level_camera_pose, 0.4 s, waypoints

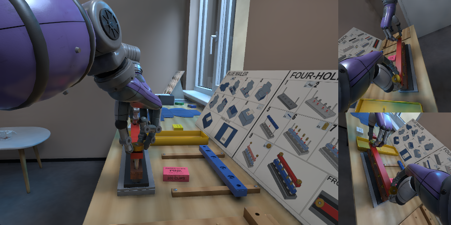R -59 143 402, 1 100 1, 61 -1 79, 21, tips 15 28 124, 24 65 125, 6 64 124, -10 40 65. L -96 141 624, 1 100 -1, -53 2 85, 22, tips 15 -26 125, 24 -63 126, 6 -63 126, -10 -40 66. Base. Camera 247, 1 19 98, 100 -4 0
R485536351501600501561499579021t500500500i500500500m500500500r500500500 L476535406501600499447502585022t500500500i500500500m500500500r500500500 B500500500

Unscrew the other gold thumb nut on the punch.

R485537350500600500554500584004t504533487i498484496m500485493r500500496 L476536406500600499440501580003t505462484i498517493m500516492r500500495
